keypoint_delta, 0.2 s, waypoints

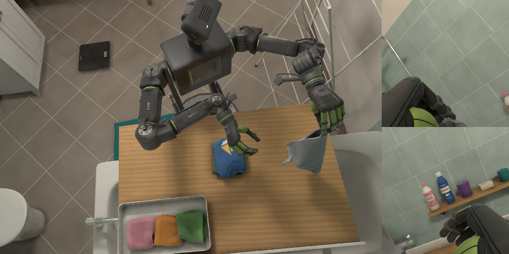R 125 1096 362, 85 39 -36, -29 -21 -93, 36, tips 15 21 124, 21 72 125, 4 73 125, -13 73 122, -27 75 109. L 316 888 334, 20 66 -72, -17 75 64, 0, tips 15 -39 124, 21 -52 126, 3 -48 125, -12 -47 121, -28 -49 109. Base. Camera 2248, -10 92 38, 99 11 0

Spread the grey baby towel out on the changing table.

R512498512503496492496491486t500499500i500500500m500500500r500500500l500500500 L495498495514501504516501505t505464479i497525487m502510494r500500500l500499500 B500500500
